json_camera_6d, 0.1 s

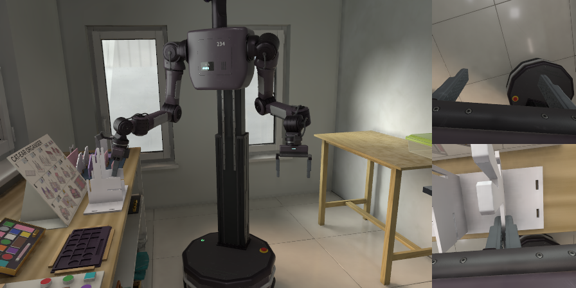R -437 125 1353, -23 96 17, -18 -22 96, 4. L 317 125 1289, 0 100 6, -98 -1 18, 110. Base. Camera 1251, -3 -97 -22
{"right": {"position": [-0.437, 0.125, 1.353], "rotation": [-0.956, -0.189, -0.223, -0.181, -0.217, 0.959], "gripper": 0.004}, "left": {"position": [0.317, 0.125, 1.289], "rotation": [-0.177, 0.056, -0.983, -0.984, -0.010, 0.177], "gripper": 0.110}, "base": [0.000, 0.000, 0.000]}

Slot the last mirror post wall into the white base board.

{"right": {"position": [-0.436, 0.127, 1.354], "rotation": [-0.956, -0.190, -0.223, -0.181, -0.217, 0.959], "gripper": 0.000}, "left": {"position": [0.317, 0.125, 1.289], "rotation": [-0.177, 0.056, -0.983, -0.984, -0.010, 0.177], "gripper": 0.110}, "base": [0.000, 0.000, 0.000]}
